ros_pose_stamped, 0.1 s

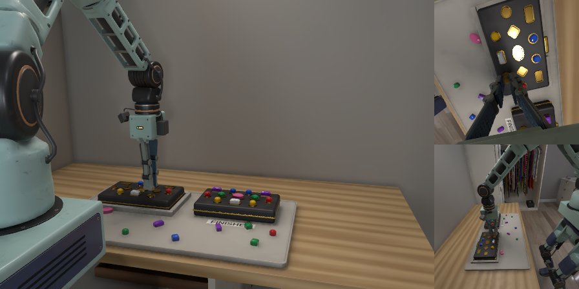R 575 37 88, 0 0 -100, 100 -1 0, 14. Base. Camera -350 -375 417, 95 23 -23, 24 -97 0
pose: {position: {x: 0.5753, y: 0.0371, z: 0.0879}, orientation: {x: -0.712, y: -0.702, z: 0.001, w: 0.001}}
gripper: {position: 0.0142}
base: {forward: 0.0000, left: 0.0000, turn_left: 0.000}

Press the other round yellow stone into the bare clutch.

pose: {position: {x: 0.5758, y: 0.0377, z: 0.0878}, orientation: {x: -0.712, y: -0.702, z: -0.001, w: 0.001}}
gripper: {position: 0.0003}
